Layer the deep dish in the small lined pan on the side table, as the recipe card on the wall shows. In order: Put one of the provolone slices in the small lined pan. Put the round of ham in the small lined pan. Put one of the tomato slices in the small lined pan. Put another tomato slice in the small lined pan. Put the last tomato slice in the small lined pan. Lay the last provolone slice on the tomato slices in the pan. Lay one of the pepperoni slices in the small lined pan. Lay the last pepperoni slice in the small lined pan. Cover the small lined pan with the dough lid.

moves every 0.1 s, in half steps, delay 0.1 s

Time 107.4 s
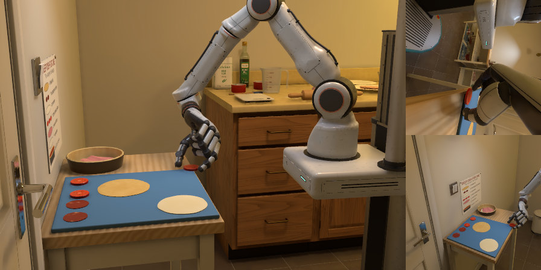C513 R488601595462561431588502453038t521526677i521607678m509561605r486558593l470555585e545482623

R504512504499496496500
R500508500
hold
hold
hold
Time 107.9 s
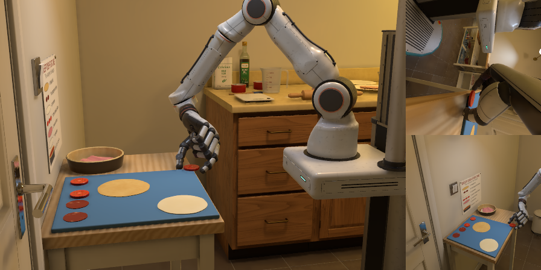C513 R488603597465562429590499456038t521526677i521607678m509561605r486558593l470555585e542484624

Rt500506500i500495500
Rt500511500i500489500
Rt500503500i500498500m500500499r500500499l500500499
Rt499500500i500499500m500501500r500499500l501500500
Rt500504500i500495500
Rt500503500i500496500m500500499r500500499l500500499
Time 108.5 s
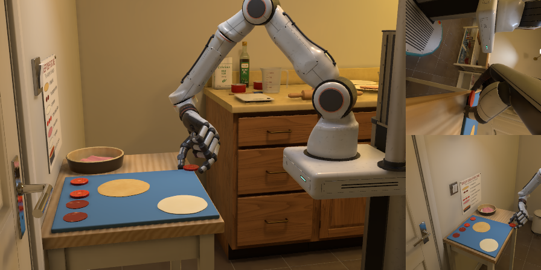C513 R488603597465562429590499456030t521531677i522602678m509562605r486557593l470555584e542484624

Rm500500497r500501497l500500498
Rt500503499i500496499m500500496l500501497
Rr500501497
Rm500500498l500501498
R503492500500502500500
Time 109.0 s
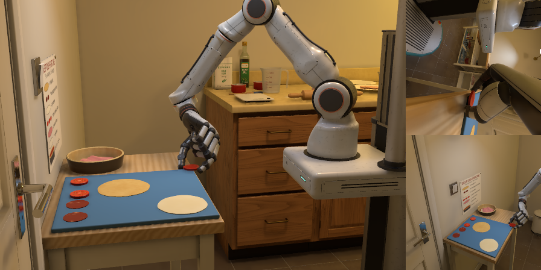C513 R488603597465562429590499456026t521533676i521599678m509562601r486558590l470556581e542484624

R504478499500504500500
R500456500501508499500
R493434501503512497500
R472434505503518494500
R439454511503526494500m500500499
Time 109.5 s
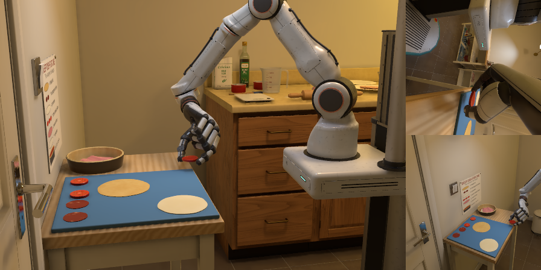C513 R487593597461564433586499449026t521533676i521599678m509562600r486558589l469557581e550477621

R418476515504532493500
R418490515503534492500
R423496513504536493500
R426498513504536493500
R430496511506536494500
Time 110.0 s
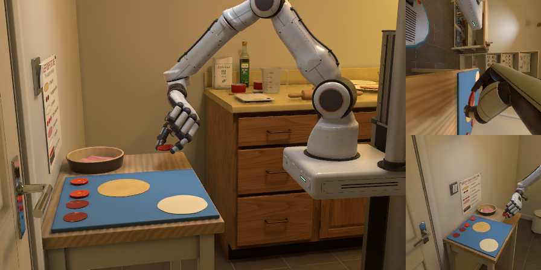C513 R465589602449570450566496425026t521533676i521599678m509562599r486558589l469557581e547479621

R433498511507536493500
R436498511507538493500
R436498511507538493500
R433496511506536494500
R432498510506536494500
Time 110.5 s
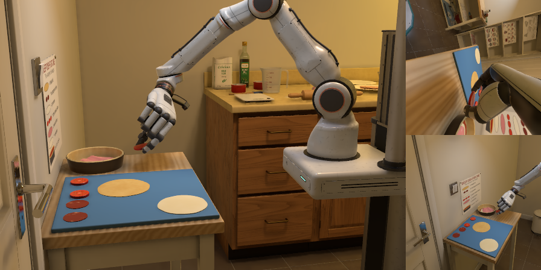C513 R446589606443577473538496408026t521533676i521599678m509562599r486558589l469557581e546480619

R428498511507538493500
R423496513507536493500
R423496513506534494500
R428498511504530496500
R442498509506522497500
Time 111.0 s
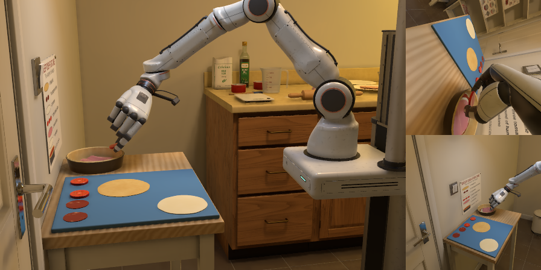C513 R426589610445583496507499400026t521533676i521599678m509562599r486558589l469557581e540484617

R460498508506514500500
R476498504503508503500
hold
hold
hold
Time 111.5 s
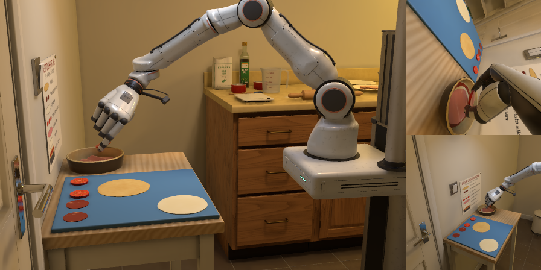C513 R418589612446584503497502400026t521533676i521599678m509562599r486558589l469557581e538485616

R501518501
R501538501
R501546501
R501536501
R503526500
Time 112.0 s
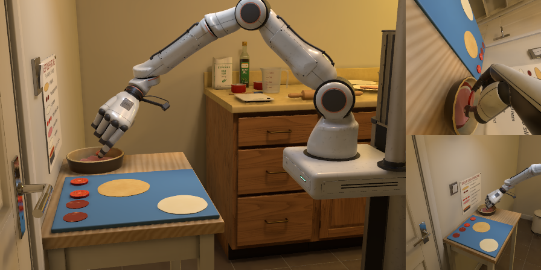C513 R418597612445584503497502400026t521533676i521599678m509562599r486558589l469557581e535489617

R503518500
R501510499
hold
hold
R503496500
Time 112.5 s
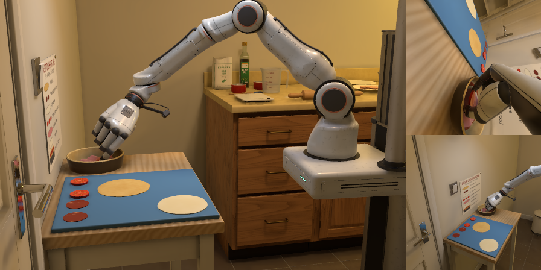C513 R417600612445584503497502400026t521533676i521599678m509562599r486558589l469557581e534490618

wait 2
Rm500500501
Rt500499500i500501500m500500503r500499502l501499501
Rt500496500i500504500r499500503l500500502
Rt500495500i500505500m499500503l500500502
Rt500496500i500504500m499500503r500500503l500500502
Rm500500503
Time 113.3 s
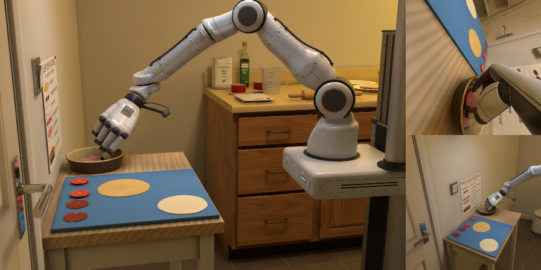C513 R418600612445584503497502400032t521529676i522604678m509562603r486558592l469557583e534489618

Rm500500502l501499501
Rl501499501
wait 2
R503474500500498500500t500505500i500494500
R501448499499496501500t500511500i500489500
R499422487498492504500t500511500i500488500
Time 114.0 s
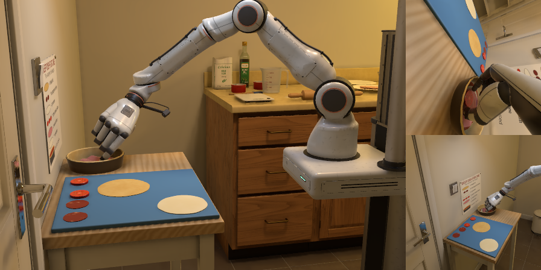C513 R417597612445583502498502400030t521531676i522602678m509562605r486557594l470555585e535488617

R496420470498486504500t500501500i500499499
R488446442497478508500t500499500i500499499m500500499r500500499l500500499
R482482418495472513500t500500501i499497500m500500501r499500500l500501500
R481506410494468514500t500504500i499498500l500500501
R482506418494466514500t500505500i499497500m500500501r500500501l500500501
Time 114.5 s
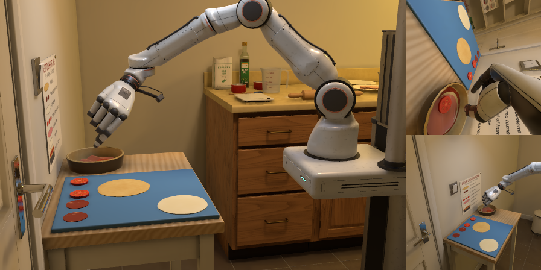C513 R414584597439579490517500401020t521537677i522594678m509562605r486557593l470556584e534488613

R485508426495466515500t500502500i500499500m500500499r501500500l501500500
R485508426494466517500t500501500m500500498r500500498l501500499
R483512425493466515500t500502500i500497500m500501500r500500499
R482514423493466515500t500502500i500499500m500501500
R482520420494466514500i500498500m500500501r500500501l500500501
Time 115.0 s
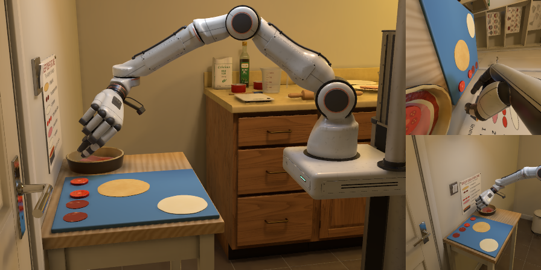C513 R409586576436569466547500411015t521541677i522592678m509562605r486557593l470556584e524499610

R482524423494470514500t500501500r499500500l500501500
R486524442496480510500m500500499r500500499l500500499
R492516463497488506500m500500501r500500501l500499500
R499504484r500500501l500499501
R502500496
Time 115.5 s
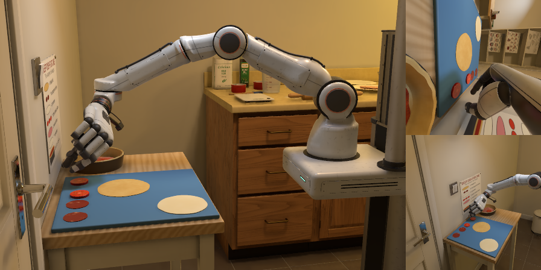C513 R405591559439562451563502423013t521542677i522591678m509562605r486557594l470555584e517510606

hold
hold
hold
R500520500
R499540501499498501500
R500546503
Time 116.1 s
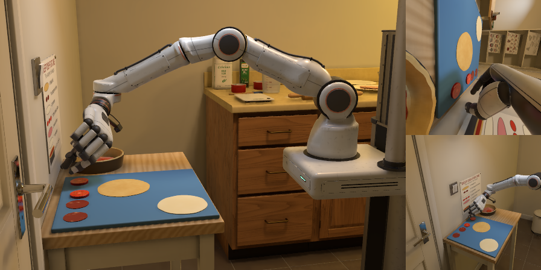C513 R405594559439562451564502423013t521542677i522591678m509562606r486557594l469555585e516513606

R504536507
R515520510500502500500
R527508516500504500500
R536498523501510501500
R547498529501514499500
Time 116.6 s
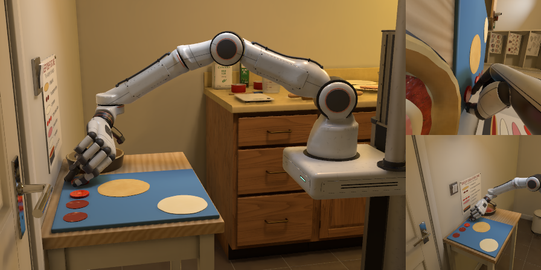C513 R408601562437561451562502422013t521542677i522591678m509562606r486557594l469555585e518509607

R560498534501514499500
R567498535501510499500
R570498533501502499500
R569496531501496499500
R569496528500500500500
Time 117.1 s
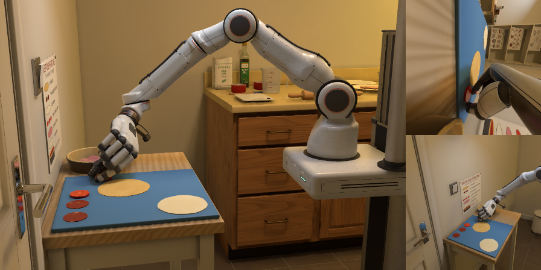C513 R425601571433561457555502417013t521542677i522591678m509562606r486557594l469555585e529493611

R573498527499506499500
R576498521500510497500
R575498517501514499500
R575500511501512499500
R578502509500508497500
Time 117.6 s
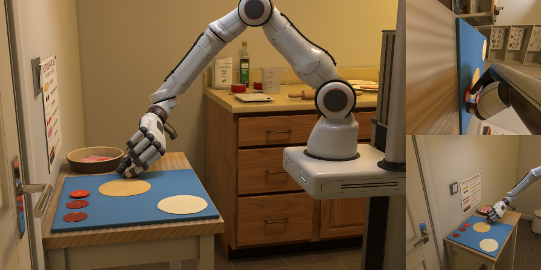C513 R444601577429561464547502412013t521542677i522591678m509562606r486557594l469555585e541481612

R578502509
R576500507501498499500
R575500509501490499500
R575502511500482497500
R570502516499472499500
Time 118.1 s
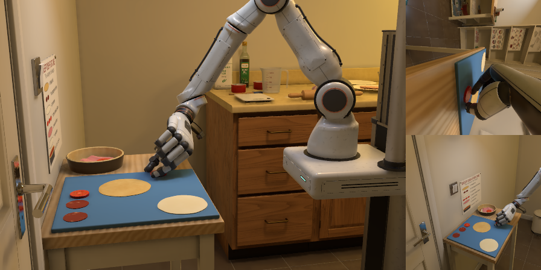C513 R464601580430561463549502413013t521542677i522591678m509562606r486557594l469555585e551475613

R562502518501466499500
R548502521501462499500
R536502521500460497500t501500500i500499500
R529502522500464497500
R526502525501468499500
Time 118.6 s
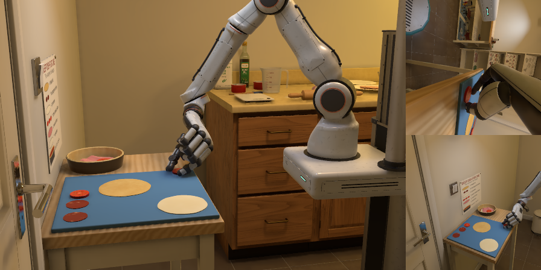C513 R479601584445561442574502433013t521542677i522591678m509562606r486557594l469555585e548478618

R523502527501476499500
R521502530501484499500
R515502524501492499500i500499500
R511502517t502500499
R505502509
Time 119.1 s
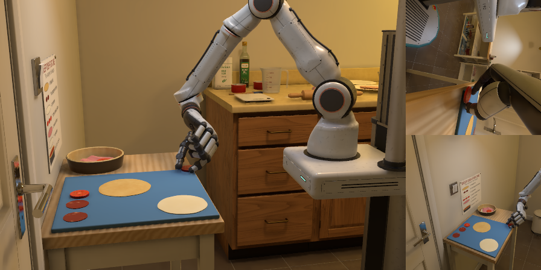C513 R485601590455561434583502445013t521542677i521591678m509562606r486557594l469555585e547479621

hold
Rt501500500
hold
Rt501496501i500503500
Rt501489501i500510500
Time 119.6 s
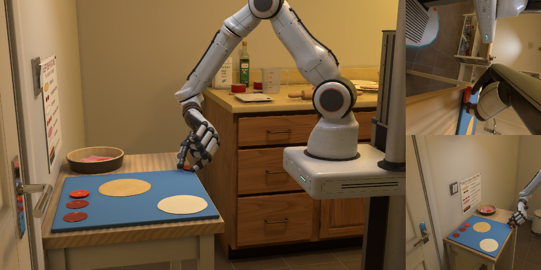C513 R486601591455561434583502445014t522541676i521591678m509562606r486557594l469555585e547479621

R500500503t501482500i500518499
Rt500483500i500522499
Rt499491500i500518499
Rt499499500i500504500
Rt499503500i500495501
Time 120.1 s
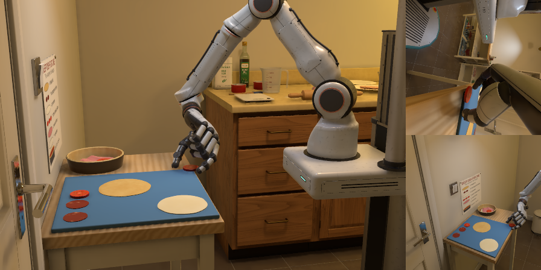C513 R485601591455561435583502445044t522523677i521615677m509562606r486557594l469555585e547479621

Ri500493501
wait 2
R501498499
hold
R503498500
R508498509
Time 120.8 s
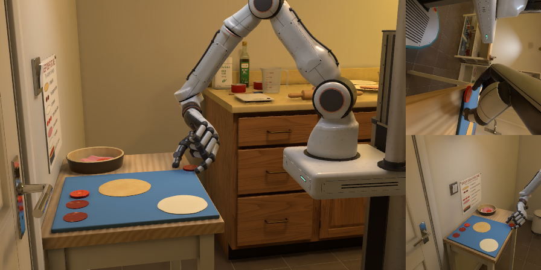C513 R485601591456561435583502445038t521525677i521608678m509562606r486557594l469555585e547479621

R514500517
R517502523
R514504520500498500500
R508508511500498497500
R504512504499500496500
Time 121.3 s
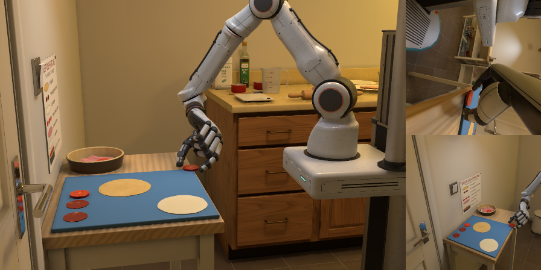C513 R488602596456561434584501446038t521525677i521608678m509562606r486557594l469555585e547480623

R501510499
R501502499
hold
hold
Rt500502500i500498500
Rt500508500i500492500
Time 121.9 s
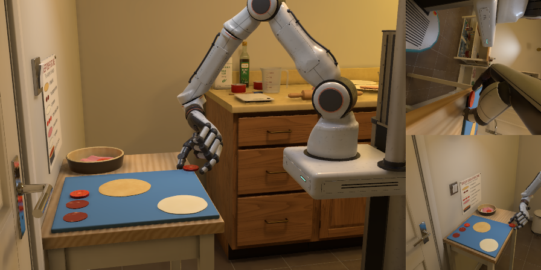C513 R489603596457562434584500445038t521526677i521607678m509562606r486557594l469555585e546481624

Rt500501500i500499500m500500499
Rt500502500i500498500m500500497r500500498l501501498
Rt500501500i500498500m499500500r500500499l501500500
Rt500505500i500496500m500500501r500500501
Ri500496500r500500501
Rt500505500i500496500
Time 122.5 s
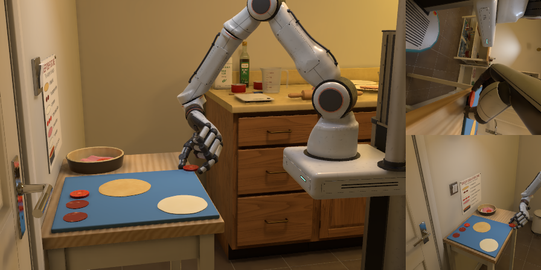C513 R489603596457562434584500445028t521532677i522602678m509562605r486557594l470555585e546481624

Ri500495500
Ri500497499m500500499r500500499l500501499
Rt500503499i500497499m500500497r500500497l500501497
Ri500497499m500500496r500500496
R500496500m500500496r500501496l501500497
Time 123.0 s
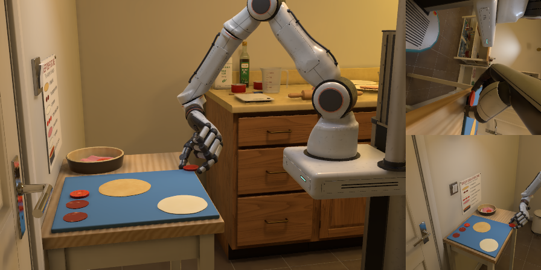C513 R489603596457562434584500445026t521534677i522600678m509562603r486557591l470556582e546481624

R500484500t500503500
R500468500i500497500
R497446500501504499500
R484430501503504497500
R449442505503506497500m500500499
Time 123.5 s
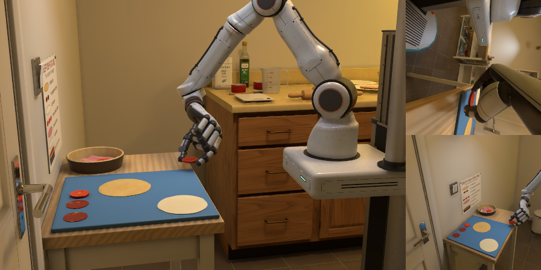C513 R487593596456563436582500443026t521534677i521600678m509562600r486558589l470556581e552476621

R415466510503508497500
R396486513503508497500
R392496512503510497500
R392500512506512497500
R392500512506514497500
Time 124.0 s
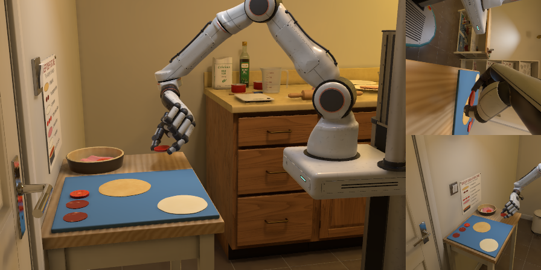C513 R460589599454568442578499437025t521534677i521600678m509562599r486558589l470556581e541484622

R395498512507514499500
R395498512507516499500
R392498512507516499500
R394500511507514499500
R401500509507514499500
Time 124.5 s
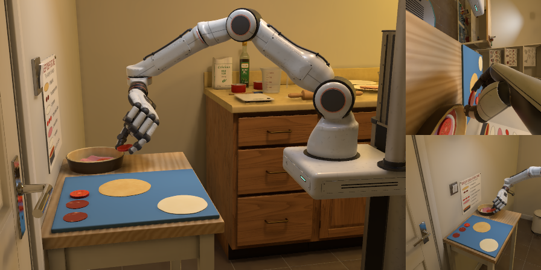C513 R431589603452574452570500429025t521534677i521600678m509562599r486558589l470556581e527500623

R408498511506512500500
R416498511504510502500
R431500508504510502500
R443500504503508500500
R456498503
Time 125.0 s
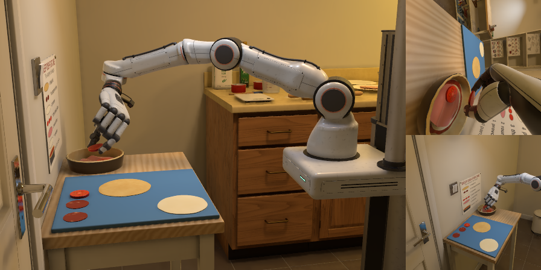C513 R411589606451577459565501424025t521534677i521600678m509562599r486558589l470556581e515523624

R470502504500504503500
R486500503
R496498501
hold
R501498501501500501500
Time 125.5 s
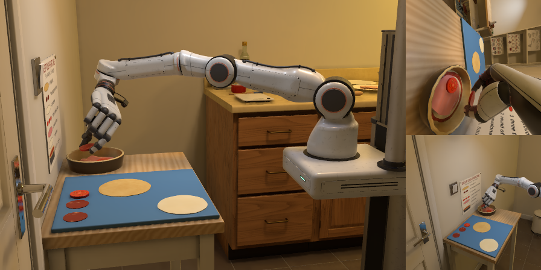C513 R406589606450577460564501423025t521534677i521600678m509562599r486558589l470556581e513532625

hold
R501498499
hold
hold
R503518500
